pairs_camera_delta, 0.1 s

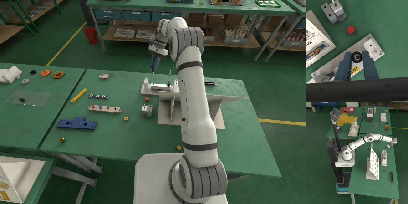R 3 -219 841, -27 82 49, -81 -48 35, 19. Base. Head -2 53. Camera 764, 0 -60 -80

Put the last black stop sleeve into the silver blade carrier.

position x=+0 y=+7 z=+10 grip=-19 | base forward=+0 left=+0 turn_left=+0.0 | head pan=+0.1 tilt=+0.0
